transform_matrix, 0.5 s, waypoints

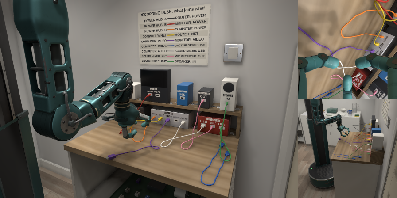R 274 290 100, 41 55 -73, 52 52 68, 34, tips 0 -26 137, 22 13 137, -22 13 137. Base. Camera 261 -478 430, 8 96 -26, 100 -8 -2
matrix: -0.754 0.516 0.406 0.274 0.653 0.521 0.550 0.290 0.072 0.680 -0.730 0.100; gripper: 0.034; thumb: 0.000 -0.026 0.137; index: 0.022 0.013 0.137; middle: -0.022 0.013 0.137
base: 0.000 0.000 0.000

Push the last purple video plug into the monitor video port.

matrix: -0.304 0.842 0.446 0.267 0.919 0.136 0.370 0.265 0.251 0.522 -0.815 0.083; index: 0.022 0.012 0.137; middle: -0.022 0.012 0.137
